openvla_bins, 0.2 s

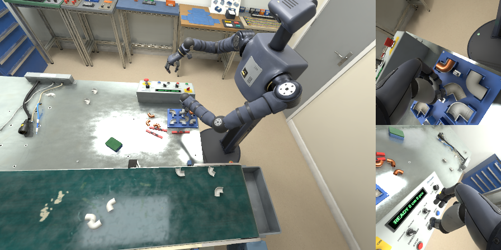R -113 -400 1157, -12 55 83, -96 15 -24, 30, tips 15 24 124, 24 70 125, 6 69 125, -10 40 66, -22 39 59. L -12 -94 1219, -23 69 69, -34 60 -72, 4, tips 15 -33 125, 15 -60 126, 6 -44 74, -10 -40 66, -21 -39 59. Base. Camera 1011, 13 -55 -83

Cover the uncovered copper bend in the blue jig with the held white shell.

128 128 128 128 128 128 82 128 128 128 128 128 128 128 128 128 128 128 128 128 128 128 127 135 138 126 128 128 11 128 128 128 128 128 128 128 128 128 128 128 128 128 128 128 128 128 128
